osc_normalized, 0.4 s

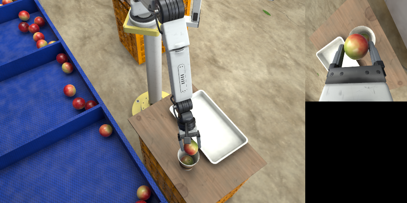R 585 290 161, 47 29 -84, 34 -93 -13, 57. Camera 1019 265 1151, -52 -14 -84, -22 98 -3

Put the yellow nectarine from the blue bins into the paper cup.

[0.048, 0.006, -0.210, 0.000, 0.000, 0.000, -0.63]
